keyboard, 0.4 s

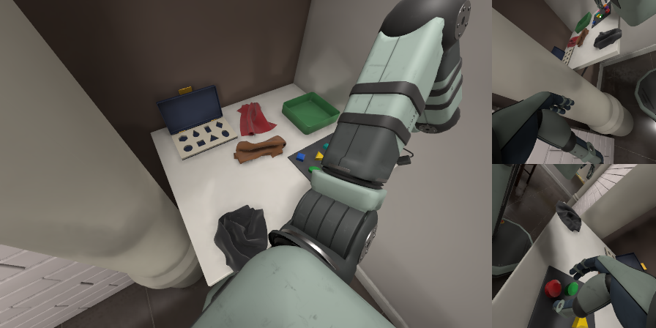R 278 486 327, -1 100 0, -99 -1 -13, 49, tips 13 9 105, 20 71 106, 5 70 105, -9 34 55. L -385 386 -156, 0 100 1, -16 1 -99, 81, tips 13 10 103, 18 -89 104, 3 -90 105, -11 -90 102. Base. Head -46 54. Camera 551, 0 81 58, 100 0 0

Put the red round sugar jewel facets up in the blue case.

R> a8 f20 s1
